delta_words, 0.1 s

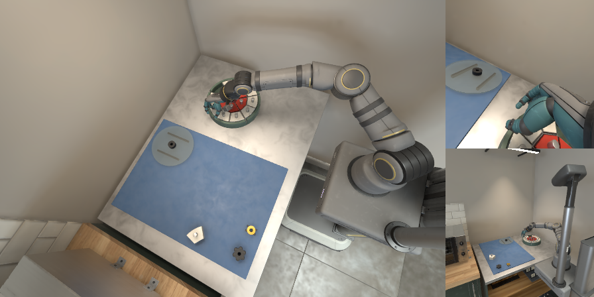R -125 763 451, -19 93 -31, -84 0 54, 16, tips 13 20 105, 13 59 106, 6 37 57. Base. Camera 855, -10 93 36, 99 10 0

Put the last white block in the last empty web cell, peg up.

R left 8 up 2 near 74 tipnear 2 cw 7 tipleft 1 open 1t500500499i500500500m499500505 B500500500
